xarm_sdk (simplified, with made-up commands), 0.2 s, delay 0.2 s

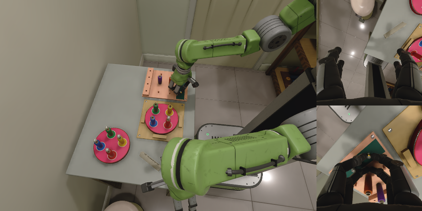R 428 -112 16, 5 -4 -100, 65 76 0, 8, tips 18 -13 146, 18 12 145, -18 7 143, -18 -6 144. L 426 331 164, -1 0 -100, 37 -93 0, 126, tips 18 74 147, 18 -74 147, -18 -74 147, -18 74 147. Base. Camera 468 393 696, 6 -51 -86, -99 -11 -1
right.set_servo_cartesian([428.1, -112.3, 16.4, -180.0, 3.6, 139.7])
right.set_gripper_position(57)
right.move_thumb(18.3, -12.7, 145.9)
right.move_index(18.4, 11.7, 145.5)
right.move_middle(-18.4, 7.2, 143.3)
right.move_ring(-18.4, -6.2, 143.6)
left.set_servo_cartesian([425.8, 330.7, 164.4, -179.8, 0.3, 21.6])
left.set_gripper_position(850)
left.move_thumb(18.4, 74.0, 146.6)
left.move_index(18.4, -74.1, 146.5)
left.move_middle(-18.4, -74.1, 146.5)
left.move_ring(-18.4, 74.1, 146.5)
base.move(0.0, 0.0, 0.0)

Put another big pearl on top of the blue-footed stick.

right.set_servo_cartesian([428.5, -112.8, 18.3, -180.0, 3.6, 139.7])
right.set_gripper_position(0)
right.move_thumb(18.3, -4.8, 143.1)
right.move_index(18.4, 0.4, 141.5)
right.move_middle(-18.4, 1.7, 141.3)
right.move_ring(-18.4, -0.7, 141.5)
left.set_servo_cartesian([425.8, 330.7, 164.3, -179.8, 0.3, 21.6])
base.move(0.1, 0.0, 0.0)
